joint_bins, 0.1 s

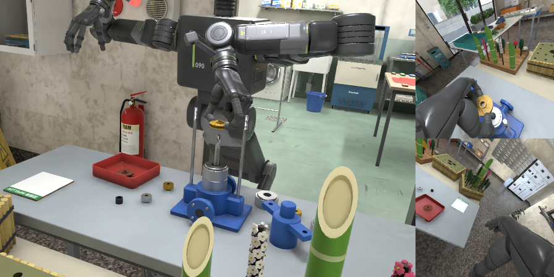R joints 115 96 -71 140 -86 91 -136, 291 -340 323, 0 0 -100, 100 0 0, 96, tips 15 -12 123, 21 106 124, 4 106 125, -13 107 122, -28 104 102. L joints 110 49 -105 123 62 -101 144, 468 246 216, 28 -12 -95, -38 -92 0, 26, tips 16 -19 107, 16 -74 107, 6 -46 63, -10 -43 56, -22 -41 51. Torso joints 275. Base. Camera 1184 612 455, -83 -45 -31, -50 86 7

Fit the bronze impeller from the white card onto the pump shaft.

128 128 128 128 128 128 128 255 128 128 128 128 128 128 128 128 128 128 128 128 128 128 128 126 128 127 128 126 129 129 27 128 128 128 128 128 128 128 128 128 128 128 128 128 128 128 128 128 128 128
